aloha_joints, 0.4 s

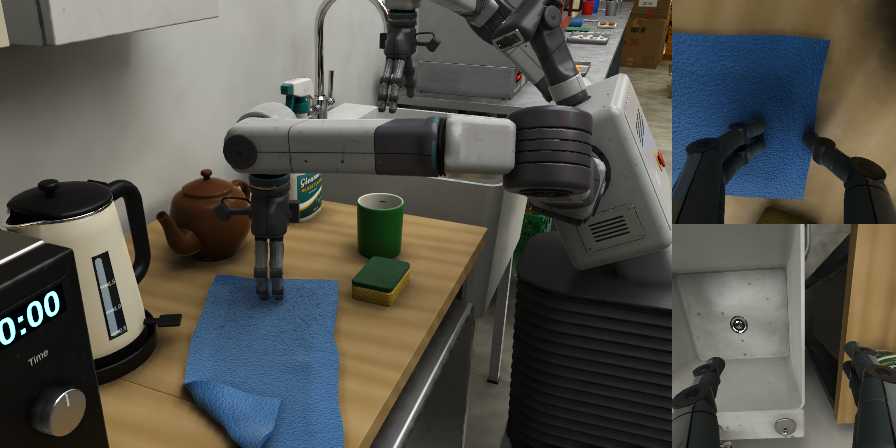R joints 157 14 -82 94 129 -103 -4, 544 42 191, 0 0 -100, 0 100 0, 126, tips 0 -75 146, 12 74 147, -12 74 147. L joints 38 117 -16 88 -64 86 -76, 549 592 19, 0 2 -100, 39 -92 -1, 40, tips 0 29 145, 12 -28 147, -12 -28 146. Torso joints 25. Camera 96 1353 501, 38 -83 -40, -91 -41 0
[0.661, 2.050, -0.278, 1.532, -1.111, 1.502, -1.327, 0.31, 0.000, 0.029, 0.145, 0.012, -0.028, 0.147, -0.012, -0.028, 0.146, 2.732, 0.253, -1.437, 1.639, 2.250, -1.790, -0.061, 1.00, 0.000, -0.075, 0.146, 0.012, 0.074, 0.147, -0.012, 0.074, 0.147, 0.025]

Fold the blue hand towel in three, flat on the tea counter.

[0.661, 2.048, -0.281, 1.533, -1.112, 1.501, -1.327, 0.21, 0.000, 0.022, 0.145, 0.012, -0.020, 0.147, -0.012, -0.021, 0.146, 2.733, 0.251, -1.436, 1.637, 2.250, -1.791, -0.061, 1.00, 0.000, -0.075, 0.146, 0.012, 0.074, 0.147, -0.012, 0.074, 0.147, 0.025]
